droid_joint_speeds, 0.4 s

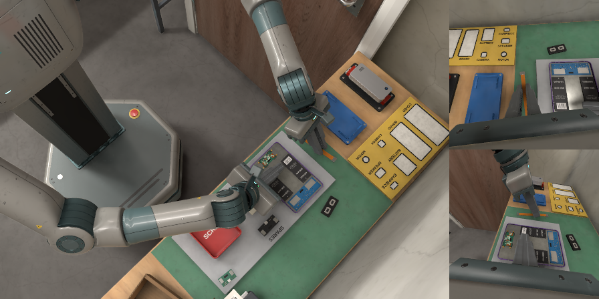R joints 43 -6 -58 66 -116 57 -43, 581 298 44, -1 75 -67, 100 1 0, 0. L joints 17 49 -28 105 -147 72 40, 616 433 17, 48 7 -87, 15 -99 0, 11. Torso joints 833. Base. Camera 693 -11 1179, -21 21 -96, 70 72 0

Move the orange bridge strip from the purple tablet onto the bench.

[-0.01, -0.01, 0.00, -0.05, 0.01, -0.03, -0.05, 1.00, 0.00, 0.00, 0.00, -0.01, 0.01, 0.00, 0.00, 0.84, 0.000, 0.000, 0.000, 0.000]
